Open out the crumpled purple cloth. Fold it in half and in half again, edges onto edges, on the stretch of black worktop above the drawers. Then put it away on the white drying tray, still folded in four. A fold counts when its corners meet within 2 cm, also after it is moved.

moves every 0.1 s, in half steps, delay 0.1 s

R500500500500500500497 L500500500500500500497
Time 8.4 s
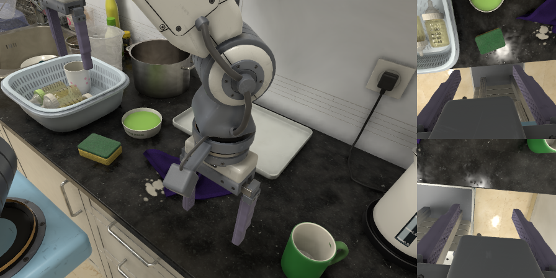C539 R507594316500600500580500440080e456480304 L433575400500600500580500440080e377479364

R501500504500498500500 L502500498
R501502508500494500497 L507502495500498500497
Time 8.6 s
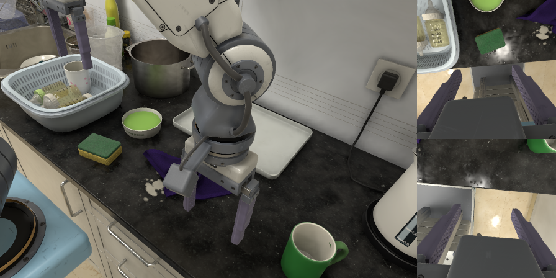C539 R507594316500600500580500440077e456480304 L433575400500600500580500440077e377479364

R503504518500486500500 L516506487500494500500
R506506525500476500496 L526510482500488500496
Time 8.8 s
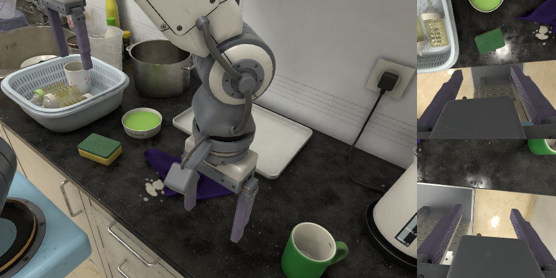C539 R508595317500600500581500442074e456480304 L434575399500600500580500440074e378479364

R510508537500464500500 L536514474500484500500
R511510547500456500497 L546518469500480500497
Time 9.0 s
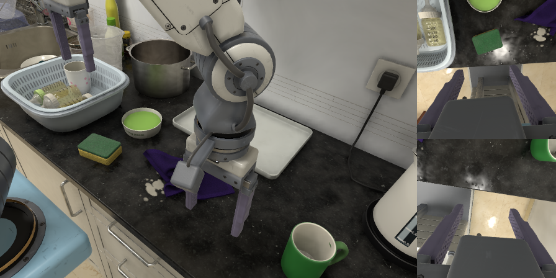C539 R508595320500600500586500449070e458480305 L437576397500600500583500444070e380480364

R513512557500446500500 L555520461500476500500
R514514565500440500497 L562524456500474500497
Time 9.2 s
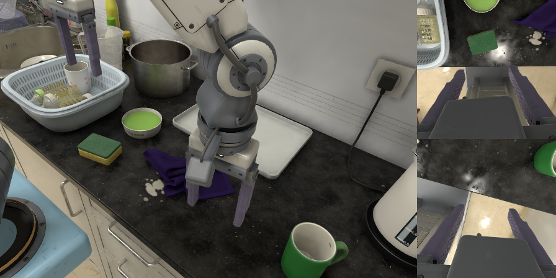C539 R509596324500600500593500462067e460481307 L441578394500600500586500449067e383480365

R515516569500432500500 L565526451500470500500
R517518572502426500497 L569530451500468498497
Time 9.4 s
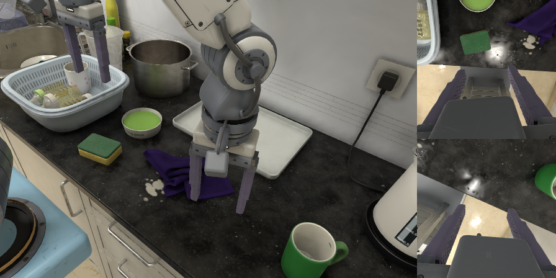C539 R511598330500600499598500480064e463482310 L446580390499600500590501456064e387481365

R518520574502420500500 L571532448500464498500
R518520576502416500497 L573534448500462498497
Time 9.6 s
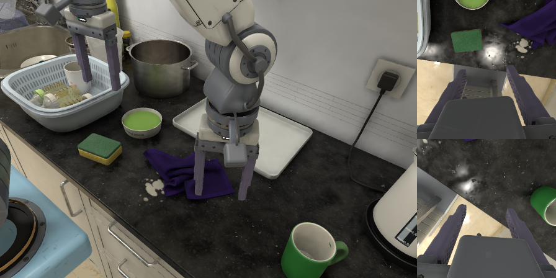C539 R512599336500600500600500503061e465484313 L452583386500600500594500466061e392483365

R518520574500414500500 L571536448500462500500
R515520571500412500496 L569538451500462500496
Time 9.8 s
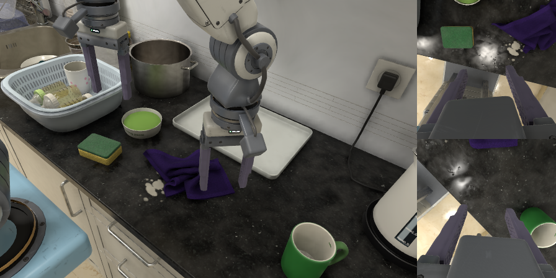C539 R513601342500600500596500528058e468485317 L458586382500600500597501476058e397485365

R514522567500410500500 L564538454500462498500
R514522563502410500497 L560538458500460498497
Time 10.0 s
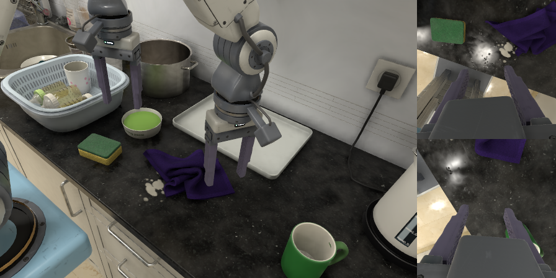C539 R515603348500600499586500551054e471487320 L464589378499600501599501487054e403488364

R513524557502412500500 L553538461498460498500
R512524549502412500497 L547542466498460500497
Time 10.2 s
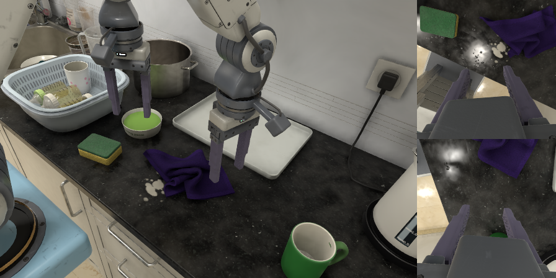C539 R516605353500600500570500571051e473489323 L469592375500600500600500499051e407490363

R511528547500414500500 L544548469500462500500
R511534545500416500497 L544558469500464500497
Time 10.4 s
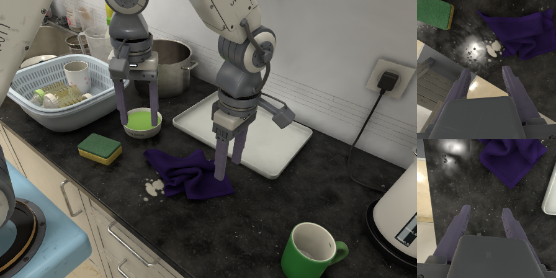C539 R517607357500600500550500587048e475491326 L472596372499600500599501510048e412493363

R509540545500420500500 L542568469500466498500
R509546543500424500496 L542576469500468498496
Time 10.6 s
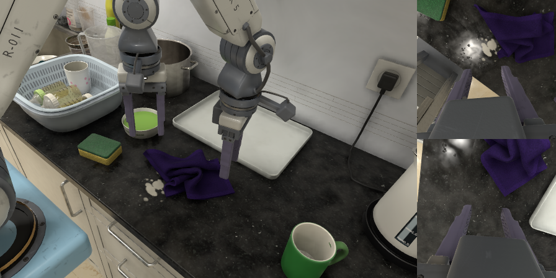C539 R518610361500600500528500596045e477494330 L476601369499600500598501520045e416496362

R508548541500430500500 L540578471500470498500
R508548539500436500497 L538580472500472500497
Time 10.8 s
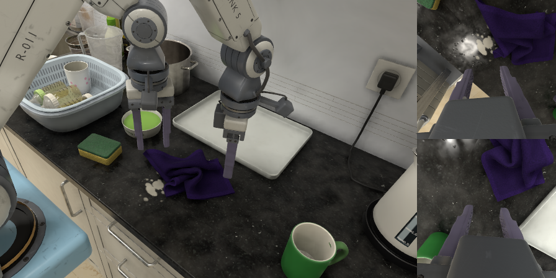C539 R518614364500600499507501600041e479497333 L479608367500600500596500529041e421500361

R510544535502446500500 L535576476500476500500
R507540531502454500497 L531570477500480500497
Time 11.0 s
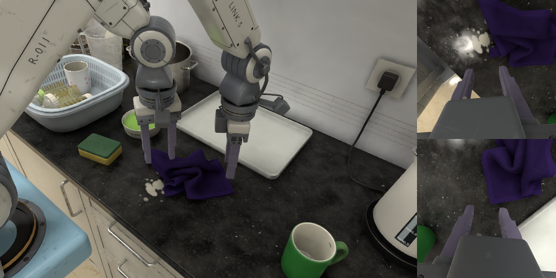C539 R519618367500600499490501600038e481500336 L483615365499600500593500536038e426505360

R506534525502466500500 L524556482500486498500
R503524520500476500500 L516540487500490498500
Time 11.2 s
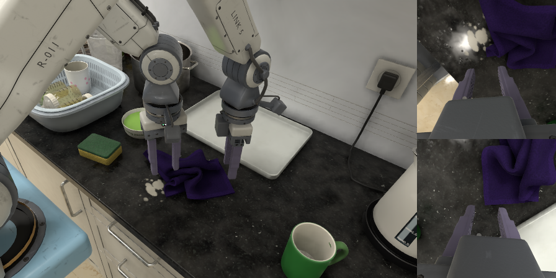C539 R520621370500600500479500598035e483502338 L485620363499600500591501541035e429509359

R502516510500486500500 L509524493500494498500
L506512497
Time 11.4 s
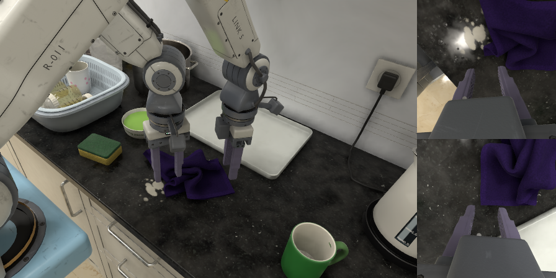C539 R520623371500600500474500596035e483504339 L486622362500600500590500543035e430511359

R500502502
hold
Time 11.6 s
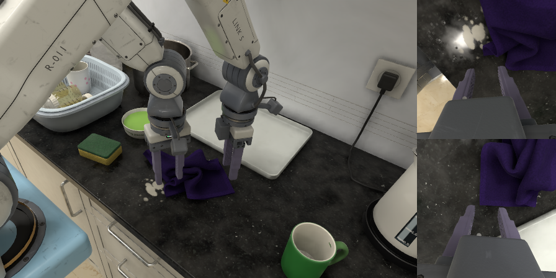C539 R520623371500600500473500596035e484504339 L486623362500600500590500543035e431511359

hold
R500500500
R500504500 L500504500500500500496
R502520498 L500520500
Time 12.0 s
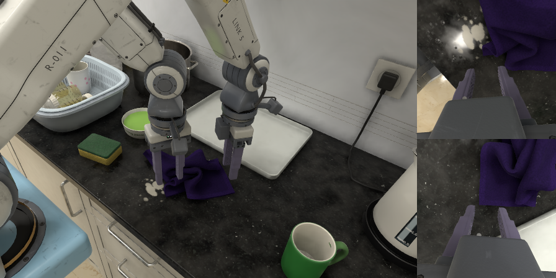C539 R520623371500600500473500596035e484504339 L486623362500600500590500543035e431511359

R504538497 L500540498500500500496
R503558495 L500558498
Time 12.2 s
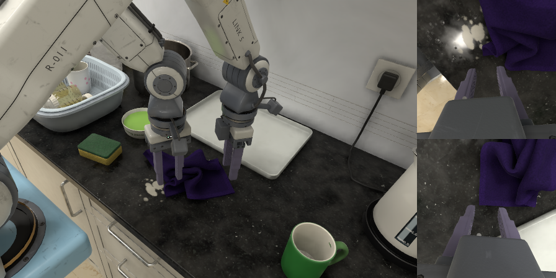C539 R520625371500600500473500596035e485505340 L486625362500600500590500543027e432513359

R504566497 L500568500
R502562498 L499562504
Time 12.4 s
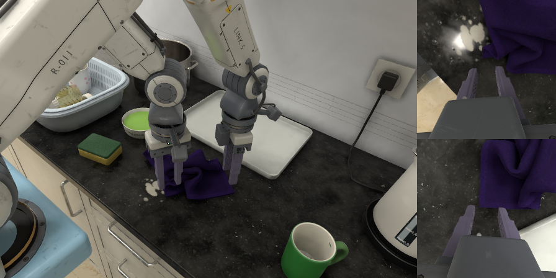C539 R520630371500600500473500596035e487509342 L486630362500600500590500543027e434516359

R502552498 L496552511
R500538500 L492538515
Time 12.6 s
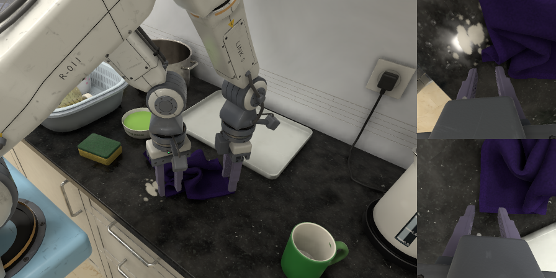C539 R521635371500600500473500596035e489512343 L486635362500600500590500543027e436519360

R500528500 L490528516
R500518500 L494518511
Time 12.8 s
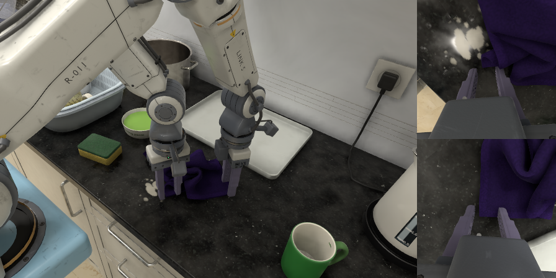C539 R521638371500600500473500596035e490514344 L486638364500600500590500543027e437520361

R500510500500500500493 L497510507500500500494
L500506502
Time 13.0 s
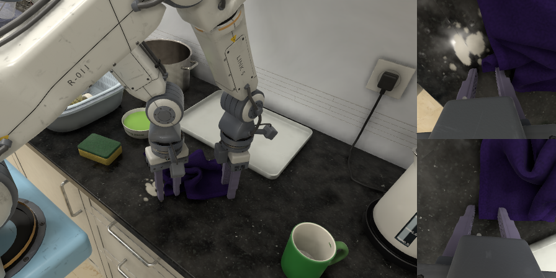C539 R521640371500600500473500596035e490514344 L485640365500600500590500543026e437520361

R499504504500500500490 L502504502500500502493
R499504506 L504504501
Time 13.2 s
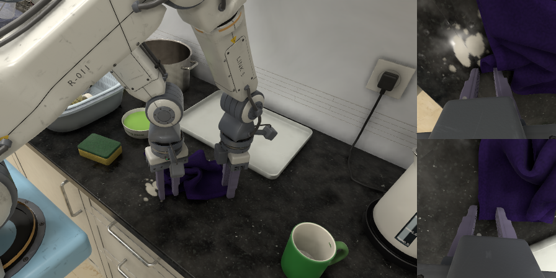C539 R521640371500600500473500596019e490514344 L485640365501600500590499543014e437521361

R497502509500500500490 L505504503500500502494
R496502511500500500491 L507504503
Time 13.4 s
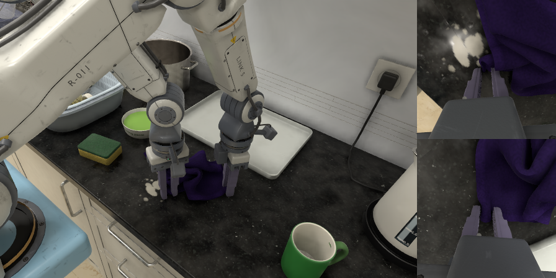C539 R521640371500600500473500596009e490515345 L486640365500600500590500543007e437521361

R496502511500500500495 L505502503500500500497
R496504511500500500495 L507502503
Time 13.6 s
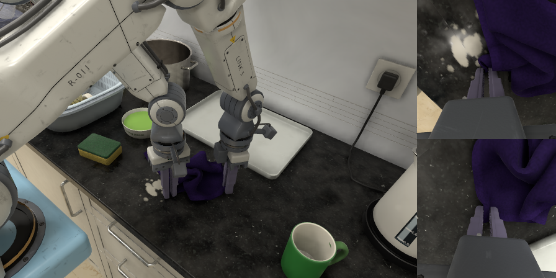C539 R520640372500600500473500596009e490515345 L486640365500600500590500543003e437521361

R497502509 L507502503
R497500509 L507500503
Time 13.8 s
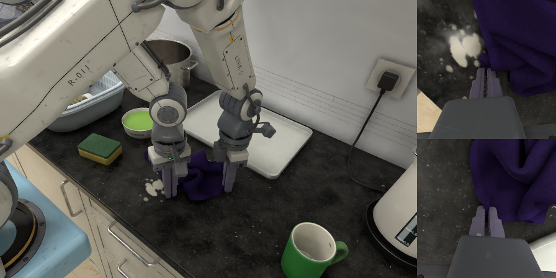C539 R520640373500600501473500596005e490515346 L487640365500600500590500543003e437522361

R497496507 L505496503
R499484504498502500490 L503486504500502500500
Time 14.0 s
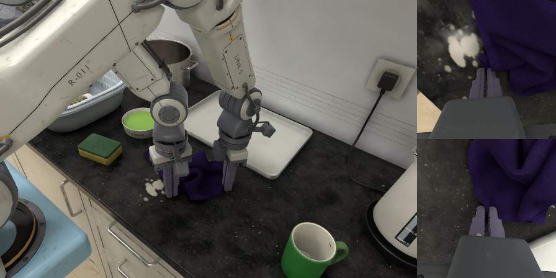C539 R520639374500600500473500596005e489515346 L487639366500600500590500543003e437522362

R500470502498506500500 L503470506500508500500
R502448502500514500500 L502448512500518500500
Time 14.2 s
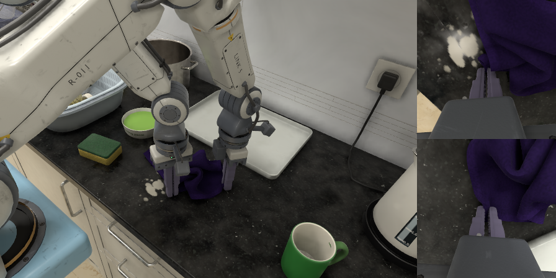C539 R520638374500600500474500596004e489514346 L487639366500600500590500543003e437521362

R504430501500524500500 L500430516500528500500
R506418501500534500500 L499418520500540500500
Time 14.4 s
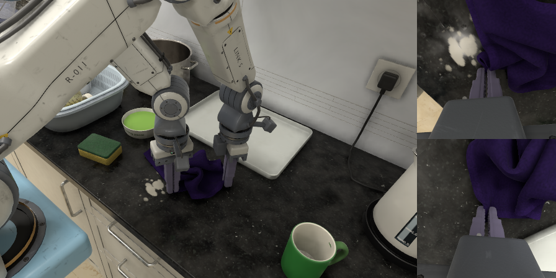C539 R520634374500600500477500597004e487510344 L487634367500600500593500538003e435518362

R508414501500542500500 L498414527500548500500
R510412502500546500500 L500412536500554500500
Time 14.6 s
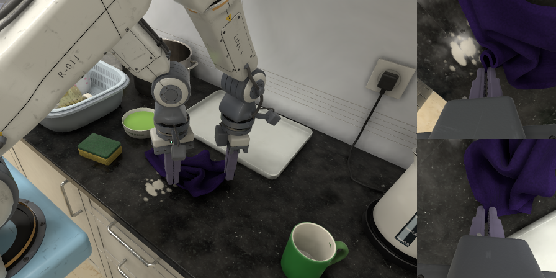C539 R521627374500600500487500599004e485506342 L487627369500600500596500527002e432513363

R515410504500548500500 L499412549500558500500
R519406507500548500500 L502408564500558500500
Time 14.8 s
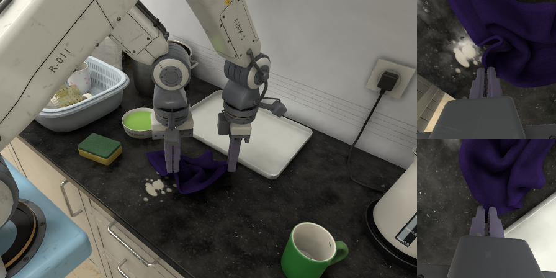C539 R521620374500600500501500600004e482503339 L487620372500600500599500511002e429510365

R524402508500548500500 L502406577500556500500
R526398510500546500500 L504402588500554500500
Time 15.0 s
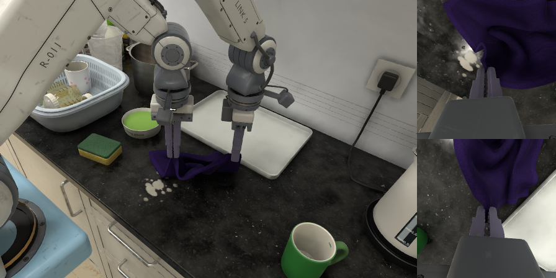C539 R523612375500600500515500599004e481500337 L488612377500600500600500495002e426507367

R528398510502542500500 L503404595500552500500
R530402510504542497500 L503406597502550500500
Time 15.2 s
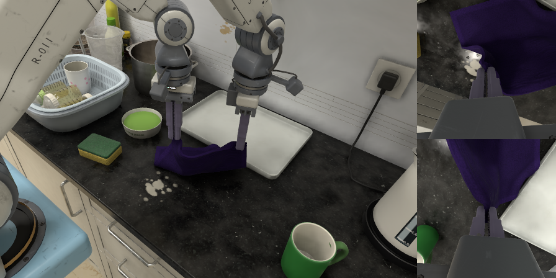C539 R525603376500600500528500596004e479498335 L488604385501600500598499479002e424505371

R528410510508542497500 L505412594504550497500
R526418510509542495500 L503422587504550497500
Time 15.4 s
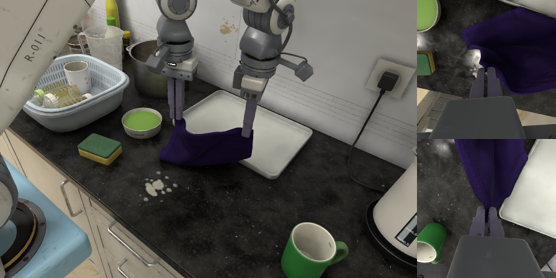C539 R528595377501600501539498592004e478496333 L488596393501600500594499466002e422504374

R522432509509538493500 L503436574504546497500
R517448507507530493500 L501452557502536498500
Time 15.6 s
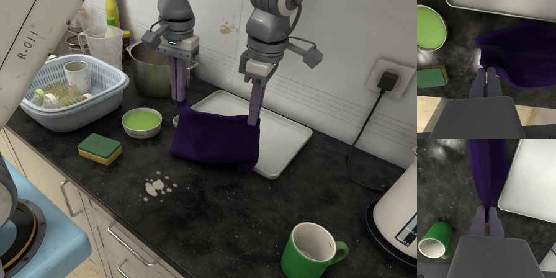C539 R530588378503600504550495587004e476494331 L488590400502600501588499452002e421504376

R513464506505522493500 L502468540502526498500
L501482522502516498500
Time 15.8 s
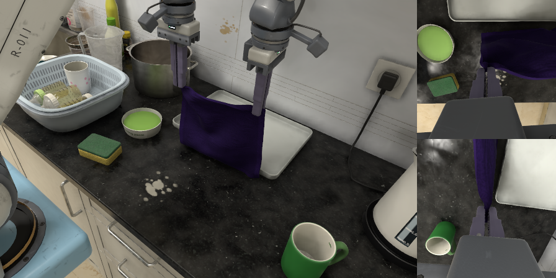C539 R531584378506600506557492582004e475493331 L488586405503600501583498444002e420504378

hold
R500498500
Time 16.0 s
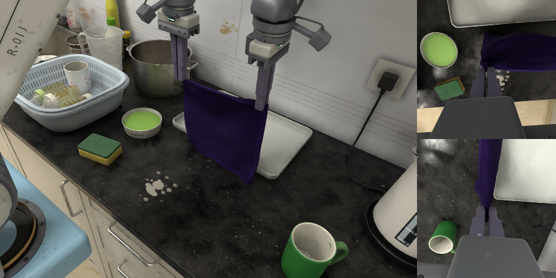C539 R532583378507600506560491580004e475493330 L489584407503600501580498440002e420504378

hold
hold
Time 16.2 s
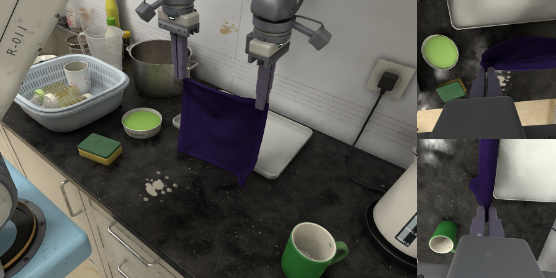C539 R532582378507600506560491580004e475493330 L489584407504600501579498439002e420504378

hold
hold
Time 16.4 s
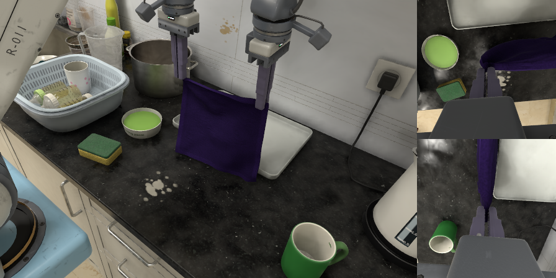C539 R532582378507600506560491580004e475493330 L489584407504600501580498439002e420504378

hold
hold
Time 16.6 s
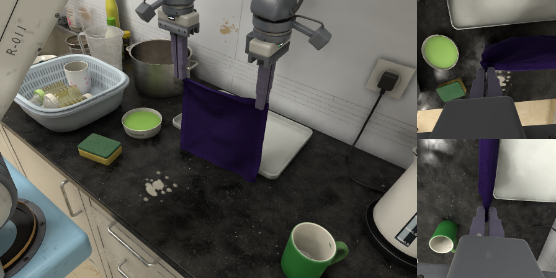C539 R532582378507600506560491580004e475493330 L489584407504600501580498439002e420504378

hold
hold
